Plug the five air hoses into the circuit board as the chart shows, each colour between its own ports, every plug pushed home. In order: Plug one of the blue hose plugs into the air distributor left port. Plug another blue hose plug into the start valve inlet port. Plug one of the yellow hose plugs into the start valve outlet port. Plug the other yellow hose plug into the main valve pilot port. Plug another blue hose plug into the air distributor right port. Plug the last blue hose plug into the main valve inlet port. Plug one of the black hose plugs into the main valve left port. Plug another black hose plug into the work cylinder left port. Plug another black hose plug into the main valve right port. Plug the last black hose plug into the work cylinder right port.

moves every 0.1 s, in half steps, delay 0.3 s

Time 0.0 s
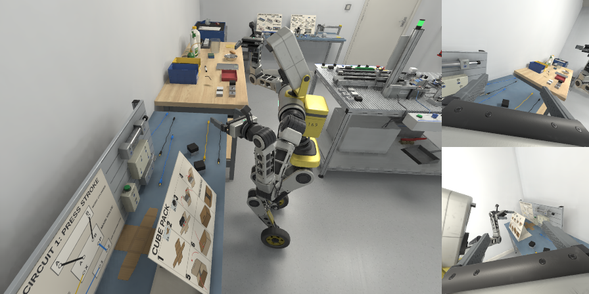C539 R536578556462507408407501538110e566642627 L506610441440507579580500561110e554676404

hold
R500494500 L500494500
R500482500e500480500 L500480500e500480500
R500466500e500464500 L500464500e501464502
R502454499e500454500 L500454500e500454500
R500450500e497450500 L500452500e499452496
R500452500e497452500 L500452500e499454496
R500462500e500462500 L500462500e500462503
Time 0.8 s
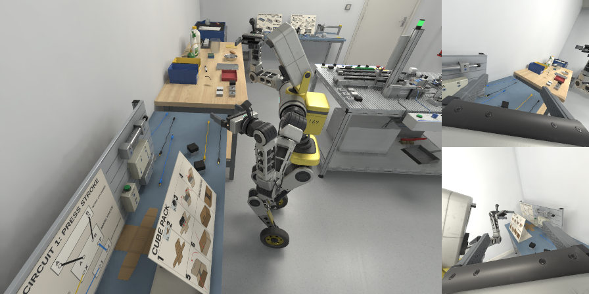C539 R536571556462507408407501538110e566636627 L506603441440507579580500561110e554669403

R500478500e504478502 L500478500e502478509
hold
hold
hold
hold
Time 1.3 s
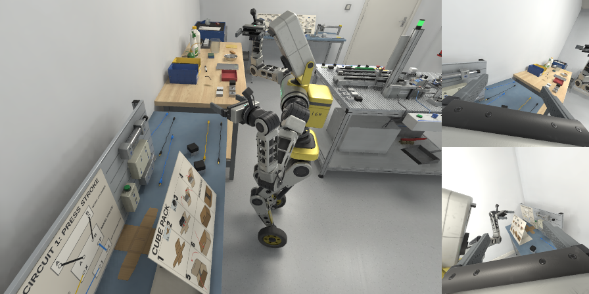C539 R536563556462507408407501538110e566627627 L506595441440507579580500561110e554661404

hold
B500500502
B500500507
B500500515
B500500524
L502500499 B500500533
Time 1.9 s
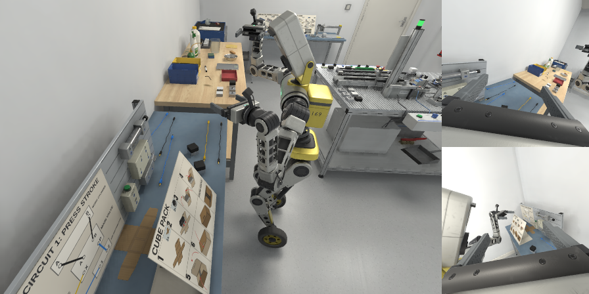C539 R536563555463507407407501537110e565627627 L506595440439507579579500561110e555661403

B500500540
R499500498 B500500547
B500500554
L500500497 B500500560
B500500565
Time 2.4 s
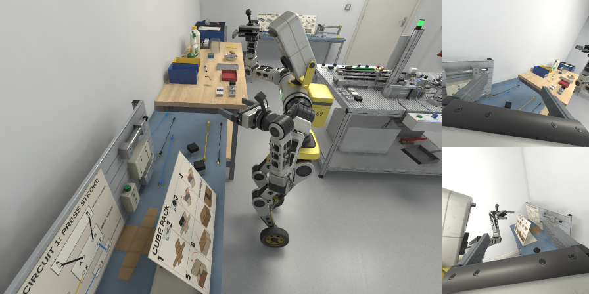C539 R531563547474507404404501526110e550627620 L515595429430507571572500570110e569661397

B500500570
B500500574
B500500577
B500500579
B500500581
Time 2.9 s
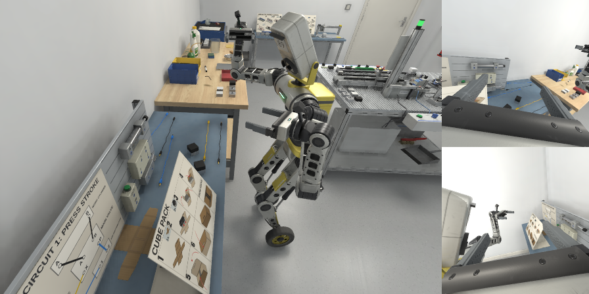C539 R524563527498507400400501502110e524627602 L537595408415507552553500585110e599661391

B500500582
R502500499 B500500582
B500500581
B500500580
B500500577
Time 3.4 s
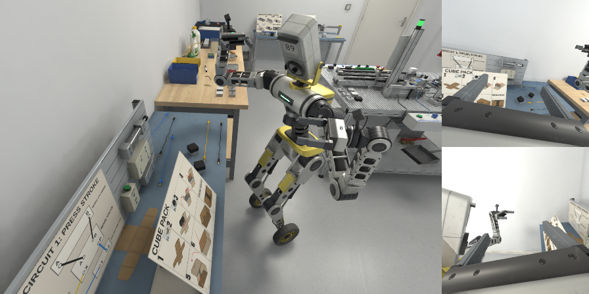C539 R522563500528507404404501472110e499627572 L571595392403507524524500597110e635661394

B500500573
B500500569
B500500564
B500500558
R498500501 B500500552
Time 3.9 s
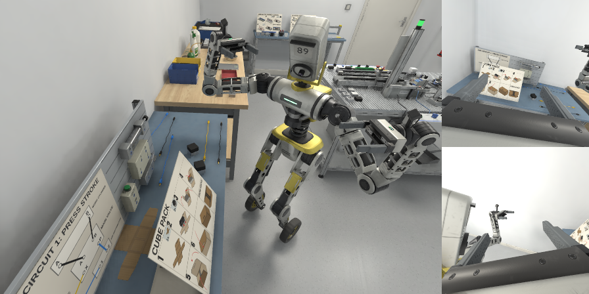C539 R528563475555507417416501445110e486627538 L607595386400507495495500600110e667661406

B500500546
L498500501 B500500538
B500500530
L497500500 B500500523
R498500501 B500500515
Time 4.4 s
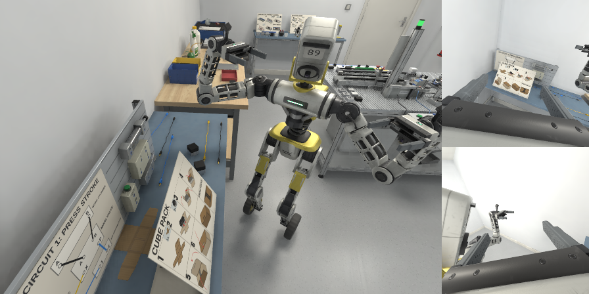C539 R537563460571507429429501429110e482627515 L631595388403507475475500597110e685661419

hold
B506500501
B517500499
B531500500
B543500500
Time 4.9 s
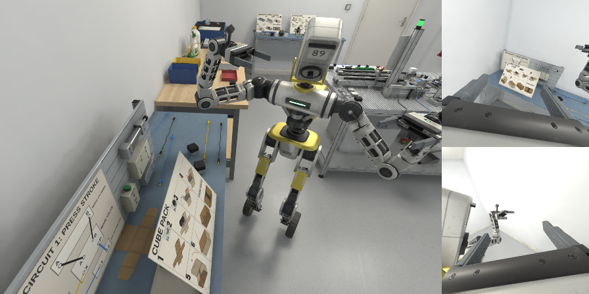C539 R539563456575507434434501425110e482627508 L638595390405507469469500595110e689661422

B552500500
R499500498 B558500500
B562500500
L499500498 B562500500
B559500500
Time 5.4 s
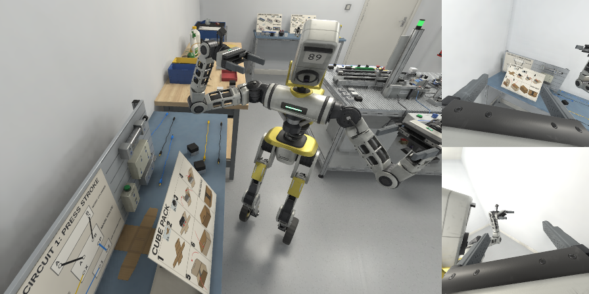C539 R528563438574507434433501425110e469627488 L627595372405507469469500595110e676661402

B553500500
B544500500
B534500500
B521500500
B508500500
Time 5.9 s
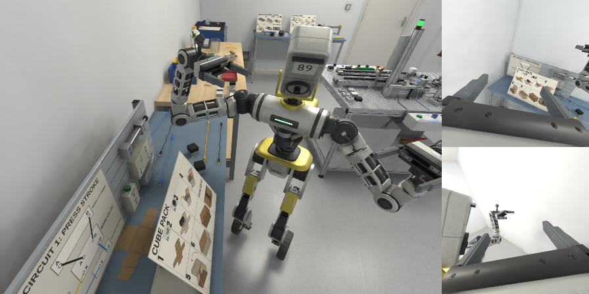C539 R512563411575507434433501425110e454627462 L610595344405507470469500595110e660661376

B502500495
B502500485
B505500473
L496502498 B508500462
R498500501 L497500500 B510500453
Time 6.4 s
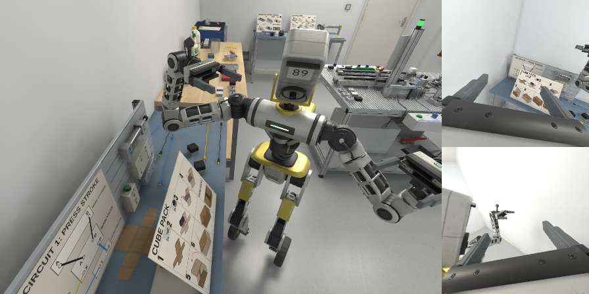C539 R508563405574507433433501426110e450627459 L605594338405507470470500596110e656661369

B512499445
B513499437
L497500500 B514499431
B515499426
B516499423
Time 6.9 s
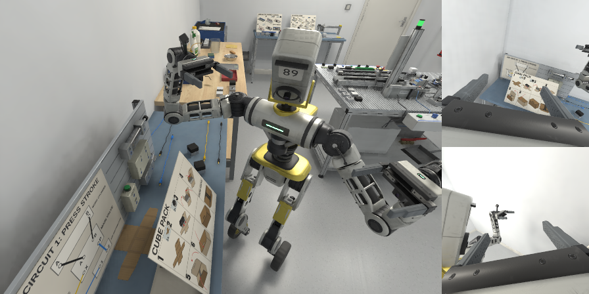C539 R497563414561507421421501439110e450627478 L581595330401507487487500599110e635661351

R498500501 B516499422
B516499422
B515499424
B514499427
B513499432
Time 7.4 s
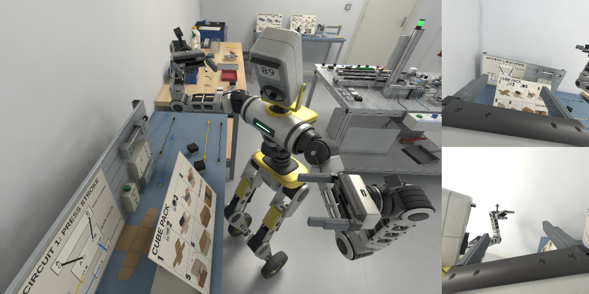C539 R482563432536507407407501464110e456627507 L540595328402507516516500599110e596661333

B513499439
B511500447
B509500455
R502500499 B507500465
L503500500 B505500476
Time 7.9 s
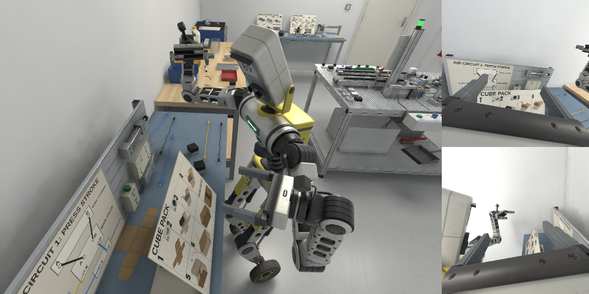C539 R474563451511507401401501489110e468627530 L503595336409507541541500591110e561661326

L502500499 B503500487
R502500496 L503500497
hold
L502500499
hold
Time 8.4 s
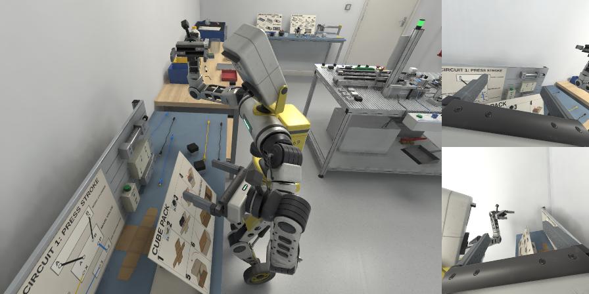C539 R472563459501507400400501499110e473627536 L490595341413507549550500587110e549661326

hold
R498522494507500496460 L497518500495498491460
R497546487519500491460 L493536498490496482460
R494570481528500489460 L490554498486494475460
R492588478534502487466 L489572496482494468460
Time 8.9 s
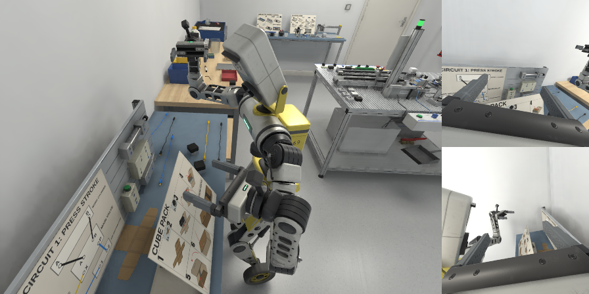C539 R472565458502509400400502498105e473628536 L490596341413510549549500587095e550661325

R492602475537502484500 L487586498481492463468
R492608473535502483500 L485594498481490463500
R491612471531504484500 L485598495483488465500
R489614470525506483500 L488602489485488465500e539506506
R490614467520506483500 L491604484487486466500e552500505
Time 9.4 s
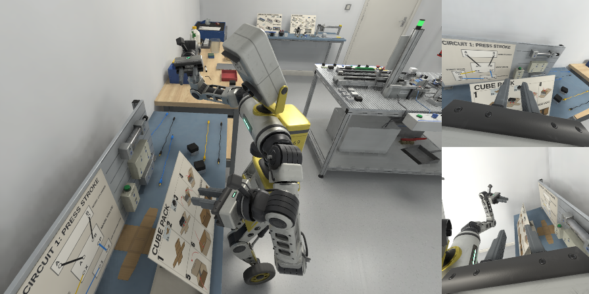C539 R471589451504538408401516502040e475630538 L487616340418542539543500590023e557660325

R488612462511506482500 L494602481487486466500
R487608461498508483500 L501594483487490469500
R486602459487508482500 L505582485489494472500
R484594461474506480500 L506564489493496477500
R483586459469506479500 L503546492496496483500
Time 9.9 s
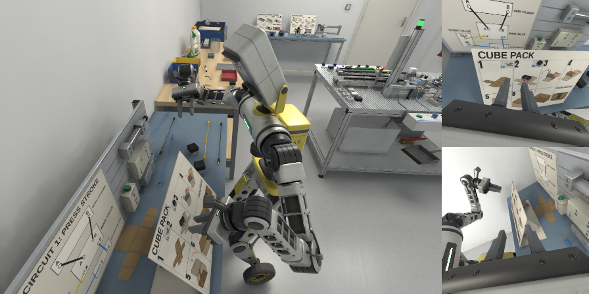C539 R467620441506549413406531511040e479642539 L485644336432570523532500595023e567661327

R485572452469506482500 L502524496
R491556444474504488500e530572461
R497536444483502493500
R500518455
R502508475499500498500
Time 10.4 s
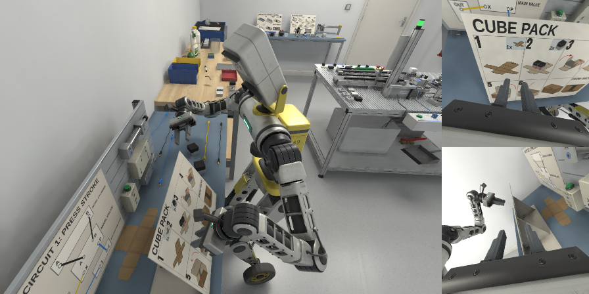C539 R464641429509525403413548505040e491664535 L486655334441579519530500596023e570661327

hold
hold
L500500500499500498500
hold
hold
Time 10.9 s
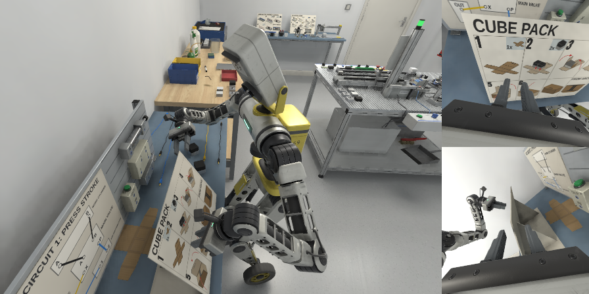C539 R464644422509521403414550503040e491667531 L486654334441579518530500596023e570661327

R500504476
R503508452
R505510448
R504510456
R502508466
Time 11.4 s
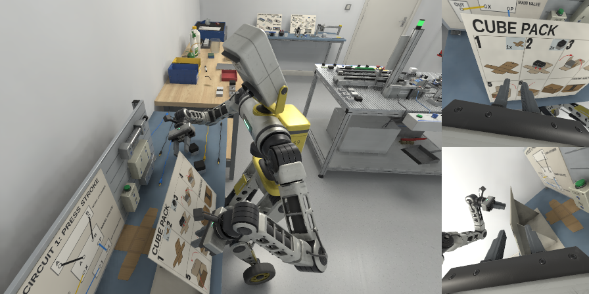C539 R464645417509521403414550503040e489668527 L486654334442579518530500596023e570661327

R500504476
R501502489
R500502497
hold
hold
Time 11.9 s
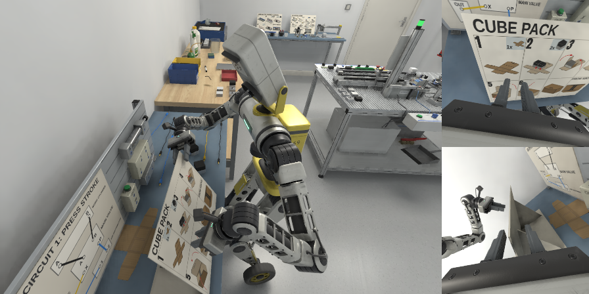C539 R465647409509521403414550503040e486670520 L486654334442579518530500596023e570661327

R500500500500500500460
hold
hold
hold
hold
hold
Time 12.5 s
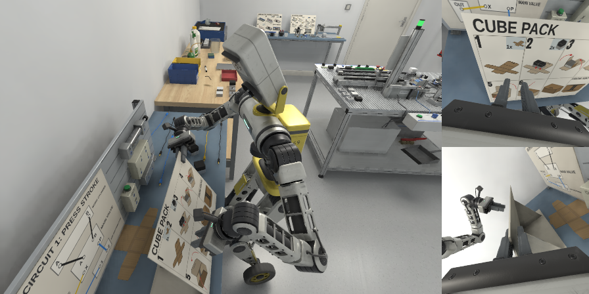C539 R465646409509521403413550503002e486670520 L486654334442579518530500596023e570661327

R502502485
R506502468
R508502445
R506502428
R503502410
R500502399
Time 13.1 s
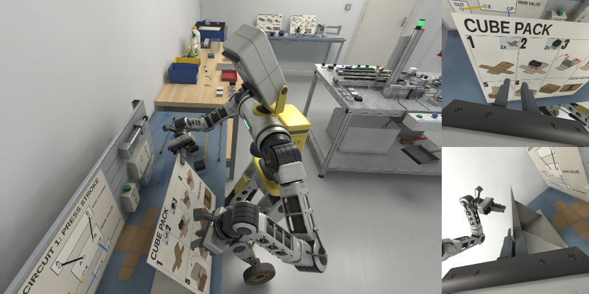C539 R466646403509521403414550503003e485670515 L486654334442579518530500596023e570661327

R497502396
R494502396
R492502396
R490502397
R491502410
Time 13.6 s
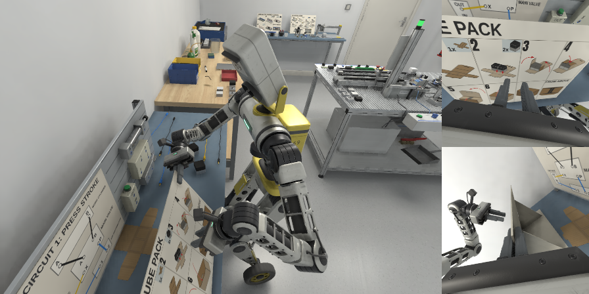C539 R466646376509521403414550503003e479669491 L486654334442579518530500596023e570661327

R492502424
R491502441
R492502454
R495502467
R496502477
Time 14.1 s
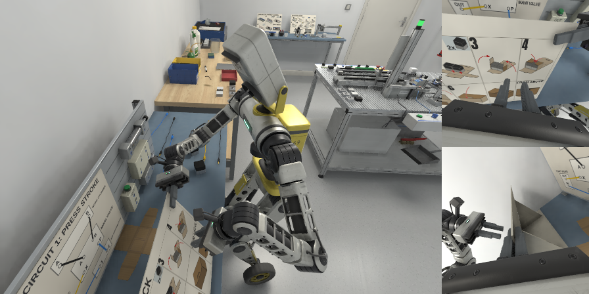C539 R464646353509521403413550503003e479662471 L486654334442579518530500596023e570661327

R497502487
hold
hold
R500502500501502502537
hold
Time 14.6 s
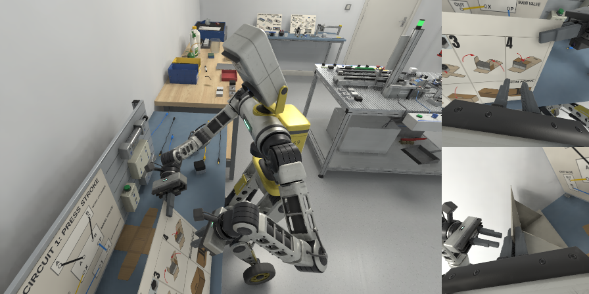C539 R463646348509521403413550503003e480660466 L486654334442579518530500596023e570661327

hold
hold
R498498504
R497494527
R495488555
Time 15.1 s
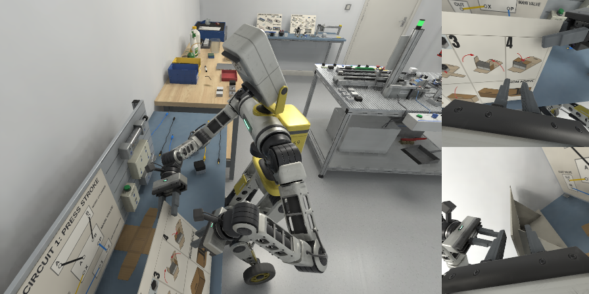C539 R464647348508522403413549504040e480660466 L486654334442579518530500596023e570661327

R491486584503500500500e490520567
R489490606507500502500
R484508612521500509500
R481530612533502514500
R479544606540502515500
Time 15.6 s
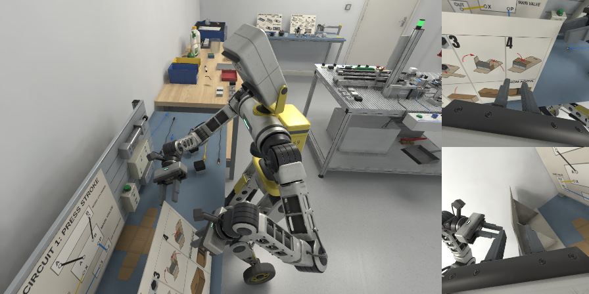C539 R462644365507524403413549505040e477663480 L486654334442579518530500595023e570661327

R476556603543504519500
R476560606540506518500
R473560612534508518500
R471558616527506519500
R471556618523506517500
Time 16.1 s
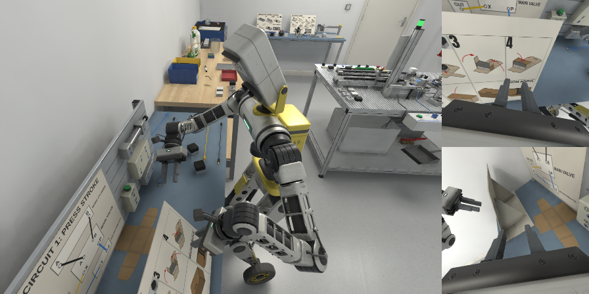C539 R455656394498556417407530523040e472658503 L486654334442579518530500596023e570661327

R468554618517506514500
R465554615515506514500
R463560612513508512500
R460564606514512509500
R459570586512512508500
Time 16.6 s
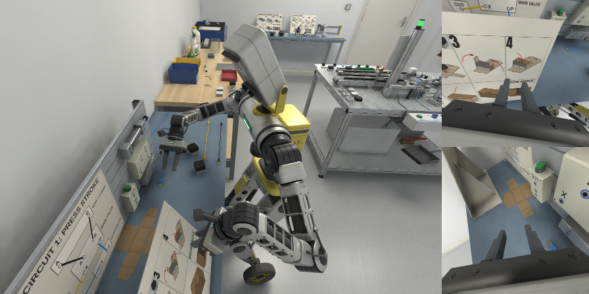C539 R447672426483569430406510533040e480656529 L486654334442579518530500595023e570661327

R459574560510510505500
R469564522507506502500
R478548496
R488526489
hold
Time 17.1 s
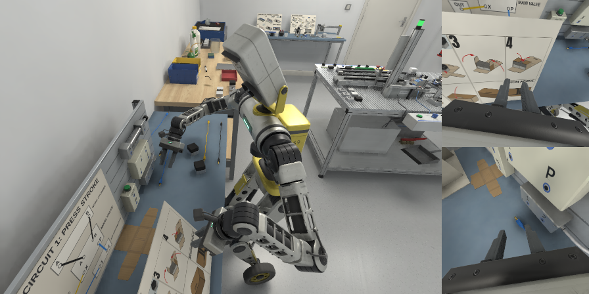C539 R436690445473574439409500541040e489656540 L486654334442579518530500596023e570661327

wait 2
R500500500
R500504497
R493520482501502502500
R485538468503502500500
R483544465
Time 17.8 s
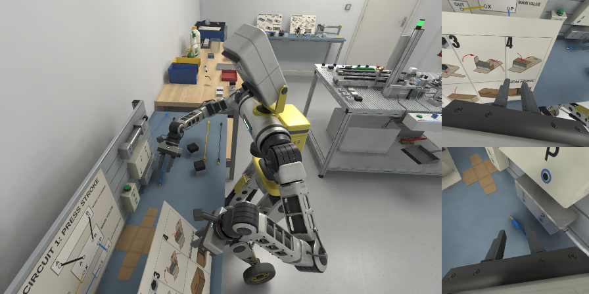C539 R435693444472574439409500542040e488658538 L486654334442579518530500596023e570661327

R485536471
R490526479
R494518487
R498510494
hold
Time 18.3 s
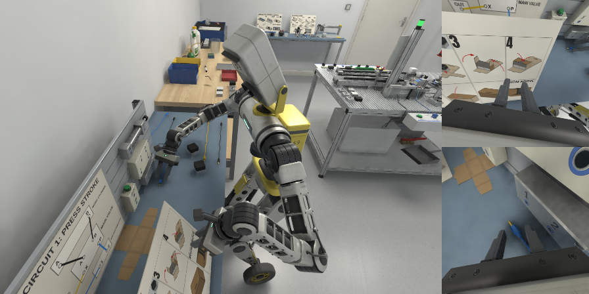C539 R431702437472575440409500542040e486663529 L486654334442579518530500596023e570661327

hold
R500500500500500500460
hold
hold
R500500500
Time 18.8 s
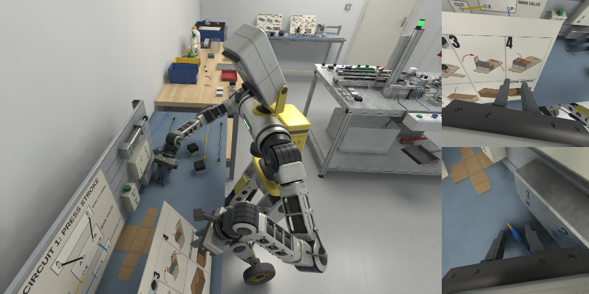C539 R431704435472575440409499542035e486664529 L486654334442579518530500596023e570661327

hold
hold
R503474497
R506446495
R509422489500502500500
R515406484
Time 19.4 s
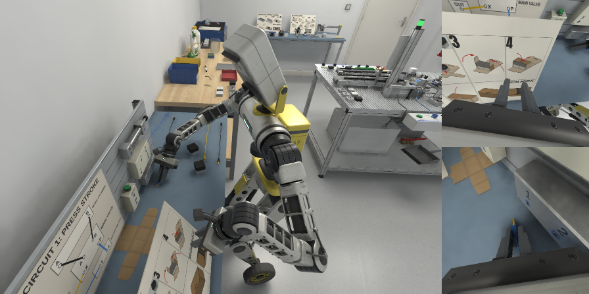C539 R431702435472575440409499542012e485663529 L486654334442579518530500596023e570661327

R520394477502502499500
R525390473502504499500
R525388471
R526390469502504499500
R526390466502506499500
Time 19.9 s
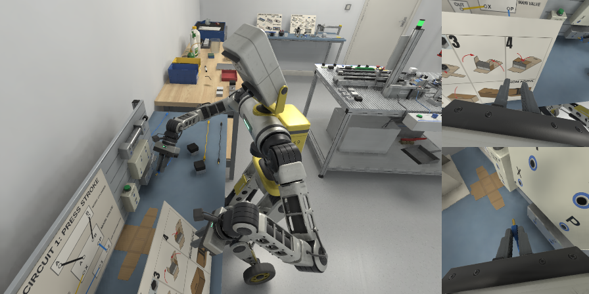C539 R436676430470575441410499544012e478657526 L486654334442579518530500596023e570661327

R527390464500506500500
R527392461500506500500
R527394458502508499500
R526396454502510499500
R525398449500512500500
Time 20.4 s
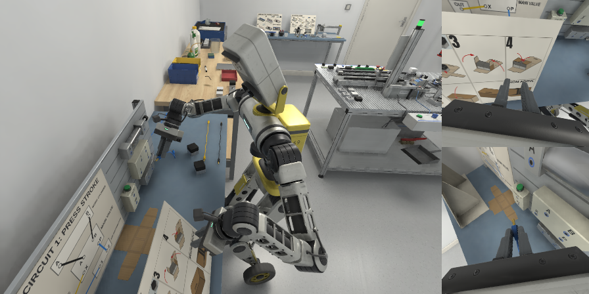C539 R443646421468576443413499549012e466644512 L486654334442579518530500596023e570661327

R524402442500514500500
R523408435500518500500e490398421
R521420426500524500500e503390421
R516436425500530500500e515396423
R509480434500538500500e520430429
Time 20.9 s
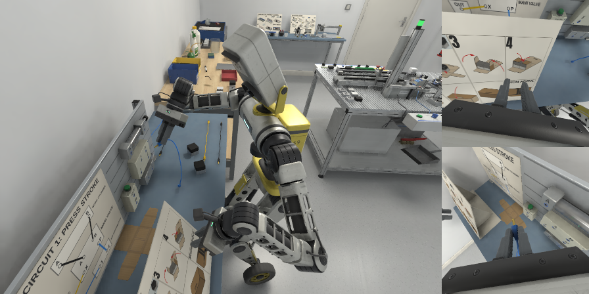C539 R450619406461577449420499560012e460621490 L486654334442579518530500596023e570661327

R499524453498544501500e518462447
R490566485498544501500e506496479
R486592515499540498500e496524501
R485606534499536498500
R484606543500532500500e488536529
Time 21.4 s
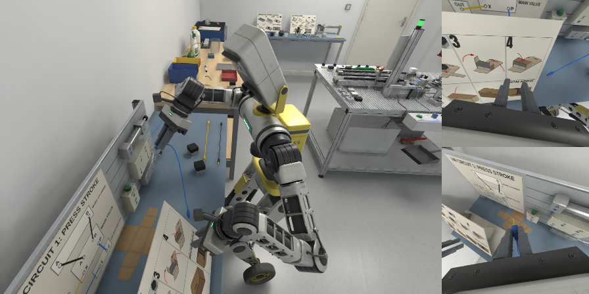C539 R451618392445577466447499585012e464605474 L486654334442579518530500596023e570661327

R487606549500528500500e489530536
R488604553502526499500
R488604556500524497500
R487602559499524498500
R489602560500524500500e497544537
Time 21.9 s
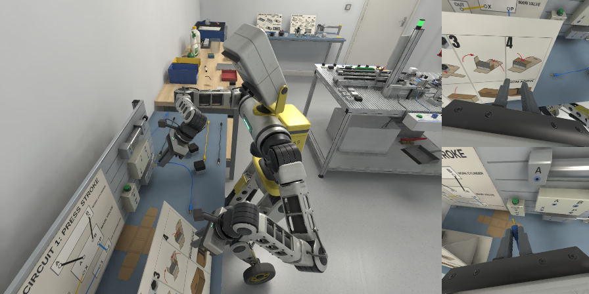C539 R447647404438577483474499596012e461615481 L486654334442579518530500596023e570661327

R487600562502522499500e499526535
R482598561502522499500e500528537
R477596562500520500500
R469588556500518500500
R464574547500514500500
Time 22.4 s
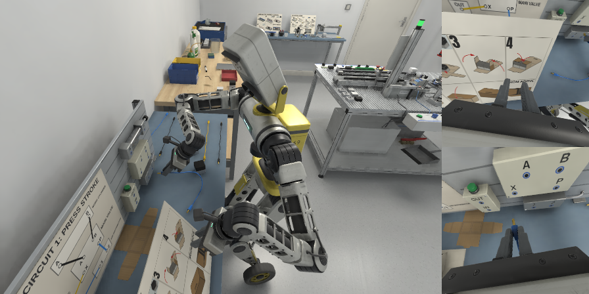C539 R443674420436577497495500600012e460627492 L486654334442579518530500596023e570661327

R463552530500510500500
R465532517
R478514508500502500500
hold
hold
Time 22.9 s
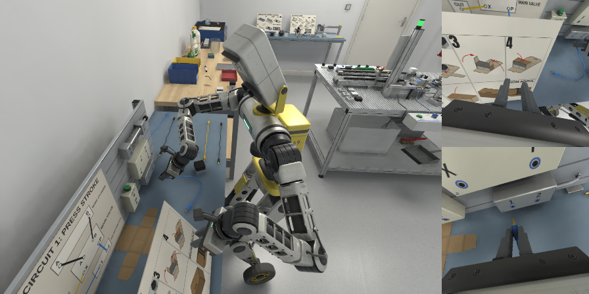C539 R434692431436577504507500600012e462635499 L486654334442579518530500596023e570661327

hold
hold
hold
R500498497
hold
